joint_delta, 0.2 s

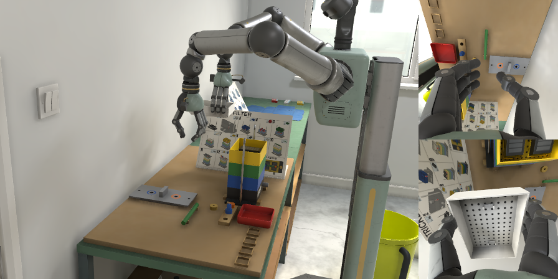R joints 125 10 -114 95 -69 33 83, 519 -13 350, 0 0 -100, -2 100 0, 114, tips 0 -65 147, 23 67 148, 0 67 147, -23 67 147. L joints 132 52 -131 99 -80 23 -49, 529 376 327, 0 0 -100, 100 1 0, 30, tips 0 25 145, 23 -23 147, 0 -23 147, -23 -23 146. Torso joints 773. Base. Camera 76 1702 739, 26 -92 -29, -96 -29 4

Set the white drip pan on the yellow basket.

R505504507515499496510485t500543500i500474504m500475503r500475503 L509510501514495497505501t500499499i500500500m500499500r500500500 B501500500
